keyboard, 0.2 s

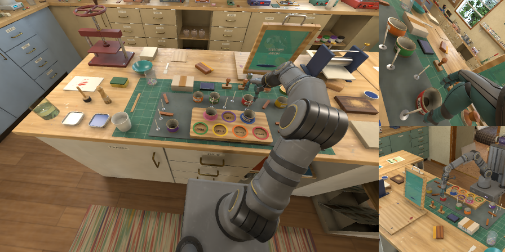R 315 491 554, 0 100 0, -29 0 96, 68, tips 13 -1 104, 18 80 106, 3 80 105. Base. Head 6 54. Camera 572, 0 81 58, 100 0 0

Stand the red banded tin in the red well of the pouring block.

> f14 x9 thumb 0 4 0 index 0 -3 0 middle 0 -4 0
